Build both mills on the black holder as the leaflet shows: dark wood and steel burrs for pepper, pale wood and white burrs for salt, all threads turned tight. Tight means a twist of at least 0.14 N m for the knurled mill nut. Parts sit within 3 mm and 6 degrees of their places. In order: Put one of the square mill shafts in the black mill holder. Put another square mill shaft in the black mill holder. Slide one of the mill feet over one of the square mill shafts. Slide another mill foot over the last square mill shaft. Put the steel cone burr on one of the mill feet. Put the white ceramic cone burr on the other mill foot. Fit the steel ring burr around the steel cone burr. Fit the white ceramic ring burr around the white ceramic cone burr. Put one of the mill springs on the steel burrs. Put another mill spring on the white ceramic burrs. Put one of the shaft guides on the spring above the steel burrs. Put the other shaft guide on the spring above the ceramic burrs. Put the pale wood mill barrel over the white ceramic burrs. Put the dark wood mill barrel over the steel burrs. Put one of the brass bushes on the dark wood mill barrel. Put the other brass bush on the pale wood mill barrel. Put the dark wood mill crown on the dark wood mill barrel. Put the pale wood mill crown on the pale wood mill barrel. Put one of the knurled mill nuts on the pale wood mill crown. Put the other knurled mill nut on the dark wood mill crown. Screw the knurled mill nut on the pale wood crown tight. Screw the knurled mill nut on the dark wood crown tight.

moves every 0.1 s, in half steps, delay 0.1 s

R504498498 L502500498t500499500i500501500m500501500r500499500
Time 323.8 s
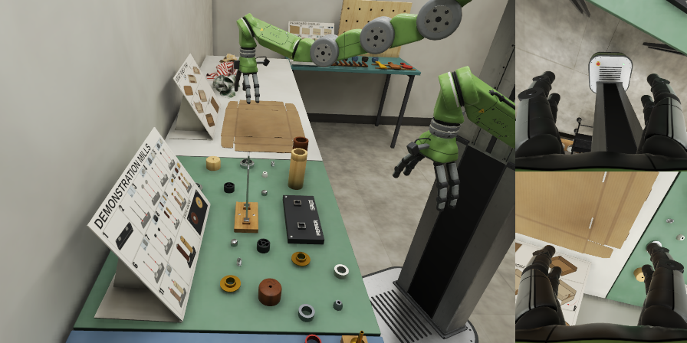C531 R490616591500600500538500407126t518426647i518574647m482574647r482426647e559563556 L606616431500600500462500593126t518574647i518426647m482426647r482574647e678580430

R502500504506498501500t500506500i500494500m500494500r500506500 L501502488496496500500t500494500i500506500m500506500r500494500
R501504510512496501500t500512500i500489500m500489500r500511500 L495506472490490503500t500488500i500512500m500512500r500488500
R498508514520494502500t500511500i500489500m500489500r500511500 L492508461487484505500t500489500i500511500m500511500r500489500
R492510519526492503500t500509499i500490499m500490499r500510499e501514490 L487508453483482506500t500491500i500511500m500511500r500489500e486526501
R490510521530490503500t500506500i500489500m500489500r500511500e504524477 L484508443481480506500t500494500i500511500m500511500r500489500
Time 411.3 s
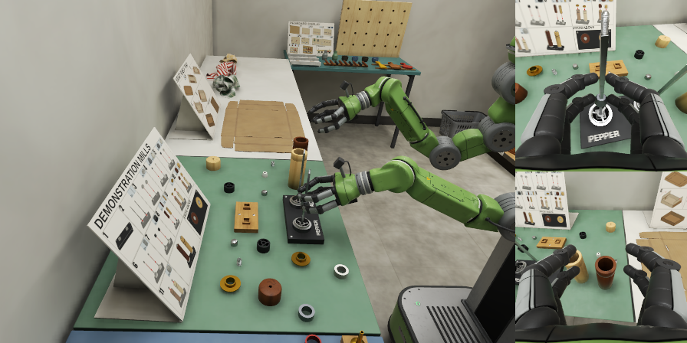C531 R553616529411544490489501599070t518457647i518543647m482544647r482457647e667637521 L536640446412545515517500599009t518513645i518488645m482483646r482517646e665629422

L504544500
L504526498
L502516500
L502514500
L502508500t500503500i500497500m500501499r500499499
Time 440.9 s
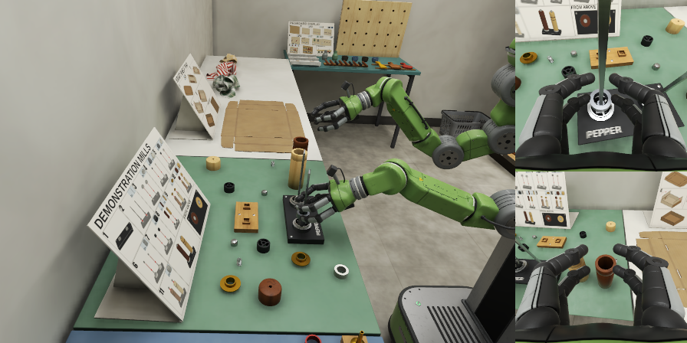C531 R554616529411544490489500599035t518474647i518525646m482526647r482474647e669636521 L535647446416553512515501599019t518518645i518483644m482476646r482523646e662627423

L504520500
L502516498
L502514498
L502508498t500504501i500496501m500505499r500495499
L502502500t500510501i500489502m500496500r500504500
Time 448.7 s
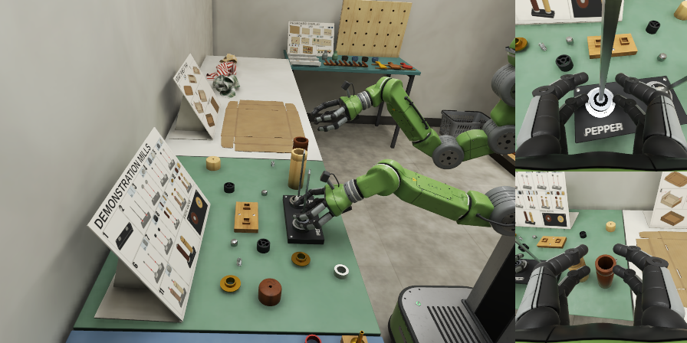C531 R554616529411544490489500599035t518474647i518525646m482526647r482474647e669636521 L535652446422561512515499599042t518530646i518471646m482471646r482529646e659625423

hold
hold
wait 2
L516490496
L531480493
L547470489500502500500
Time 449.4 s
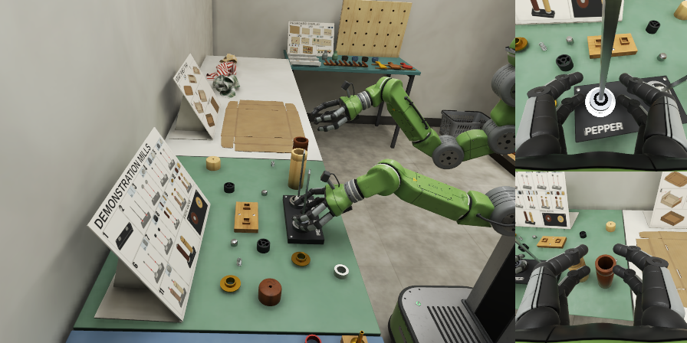C531 R554616529411544490489500599035t518474647i518525646m482526647r482474647e669636521 L536652446422561512515499599051t518533646i518466646m482466647r482534646e660625423

L556468480500504500500
L556480456500512502500
L549496430500520504500
L543510413503526506500
L538516407503528506500
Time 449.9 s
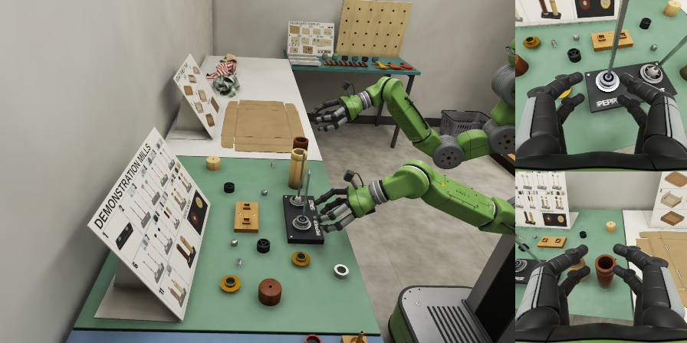C531 R554616529411544490489500599035t518474647i518525646m482526647r482474647e669636521 L549647437422560519523499597051t518533646i518466646m482466647r482534646e672628418

L536518406503530508500
L536518408503530508500
L535516412501528506500
L530514420500524504500
L524510439500520504500
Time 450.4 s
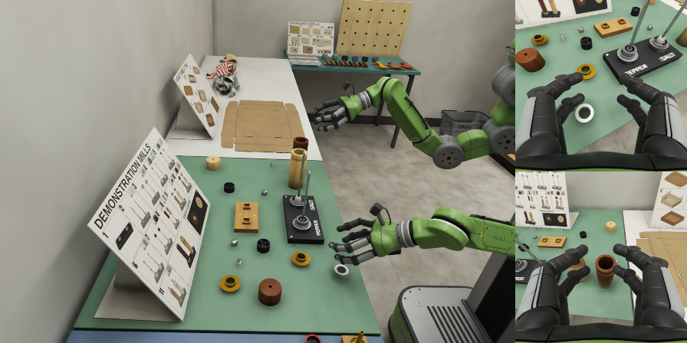C531 R554616529411544490489500599035t518474647i518525646m482526647r482474647e669636521 L558651414426555539547499588051t518533646i518466646m482466647r482534646e678632408

L518508458502514504500
L510502479
L503500494500502500500
hold
hold
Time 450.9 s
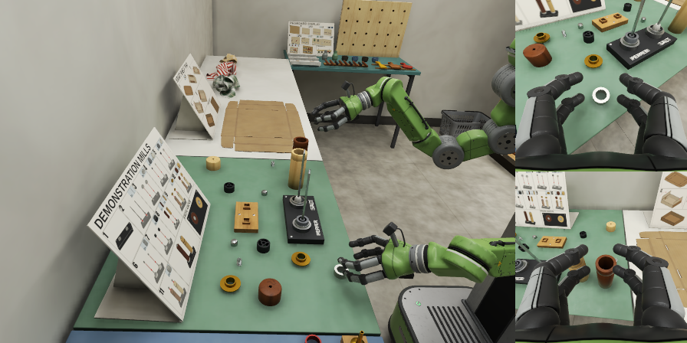C531 R554616529411544490489500599035t518474647i518525646m482526647r482474647e669636521 L562653405429552548556500583051t518533646i518466646m482466647r482534646e677632404

hold
hold
hold
L502500502
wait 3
L494510505
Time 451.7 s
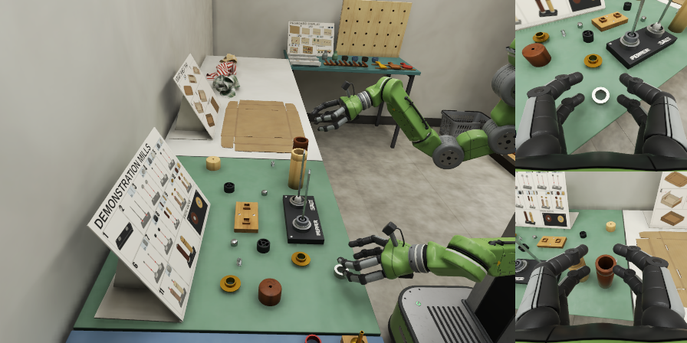C531 R554616529411544490489500599035t518474647i518525646m482526647r482474647e669636521 L562653405430553548556500583051t518533646i518466646m482466647r482534646e677632404

L489520509
L487526511
L487528511t500498500i500503500m500503499r500498500
L489528509t500492500i500508500m500509499r500492500
L491520507t500489500i500512500m500512500r500489500
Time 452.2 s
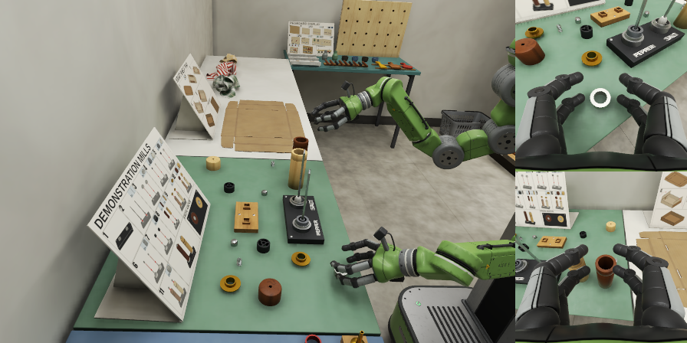C531 R554616529411544490489500599035t518474647i518525646m482526647r482474647e669636521 L558659408430553548556500583049t518532646i518468646m482468646r482533646e675633404

L496512504t500490500i500511500m500511500r500489500
L500504502t500498499i500505499m500504499r500496499
Lt500497499i500507498m500507498r500493498
Lt500497499r500493498
Lt500496500i500505499m500509498r500492499
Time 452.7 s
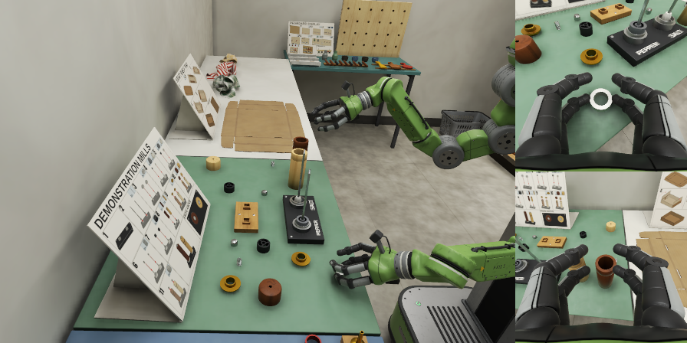C531 R554616529411544490489500599035t518474647i518525646m482526647r482474647e669636521 L557661408430553548556500583025t518521645i518481645m482476646r482524646e674634404

hold
Lm500508498r500492498
L500496502r500492498
L501480506500498500500
L498458514500496500500
L491436533500494500500
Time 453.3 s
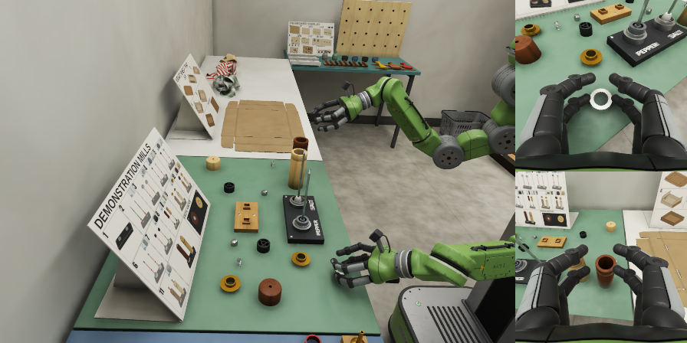C531 R554616529411544490489500599035t518474647i518525646m482526647r482474647e669636521 L557660409429553547556500583018t518518645i518484645m482477646r482524646e674633405

L488424554500490500500
L483414568500488500500
L483414570500486500500
L481412570500486500500
L483412570500486500500
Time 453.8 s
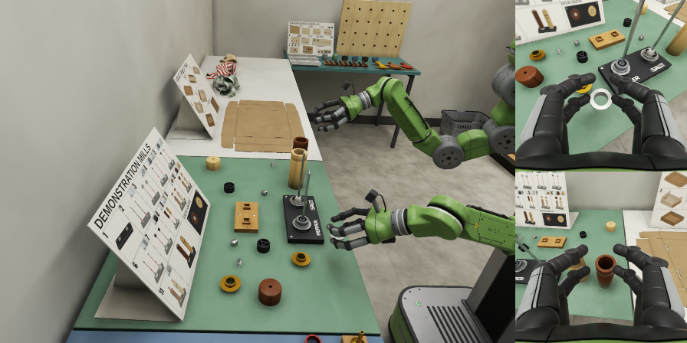C531 R554616529411544490489500599035t518474647i518525646m482526647r482474647e669636521 L553641422426553540548500588018t518518645i518484645m482477646r482524646e673628410

L483410570500486502500
L483412570500488502500
L483414570500488500500
L481414570500486500500
L480416573500486500500
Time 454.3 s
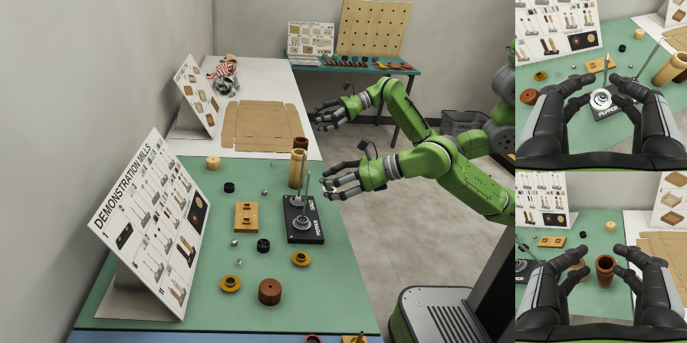C531 R554616529411544490489500599035t518474647i518525646m482526647r482474647e669636521 L548619440421553531537500593018t518518645i518484645m482477646r482524646e667619417

L478422575500486500500
L467436582500484502500
L455458587500484502500
L447488586500486500500
L446508576500486500500
